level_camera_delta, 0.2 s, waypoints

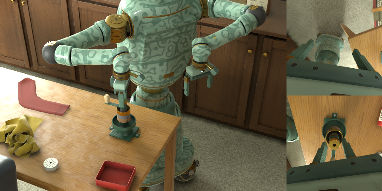R -93 1098 1476, 0 100 -1, -16 -1 -99, 41. L 232 1128 1604, 0 100 1, -87 0 -49, 110. Camera 1268, -1 59 81, 100 1 0

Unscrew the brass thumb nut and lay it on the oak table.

R500499499501556500500 L500500500
